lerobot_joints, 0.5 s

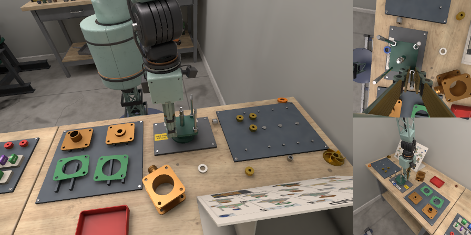R joints 72 45 116 0 19 -73, 236 -654 78, 0 0 -100, 0 -100 0, 14. Torso joints 243. Camera 234 -1087 563, 4 70 -71, 99 -12 -7
{"j1.pos": 72.5, "j2.pos": 44.5, "j3.pos": 116.2, "j4.pos": -0.2, "j5.pos": 19.1, "j6.pos": -72.5, "grip.pos": 8, "t1.pos": 243.2}

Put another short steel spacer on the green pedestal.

{"j1.pos": 72.5, "j2.pos": 44.3, "j3.pos": 116.3, "j4.pos": -0.2, "j5.pos": 19.4, "j6.pos": -72.5, "grip.pos": 14, "t1.pos": 243.2}
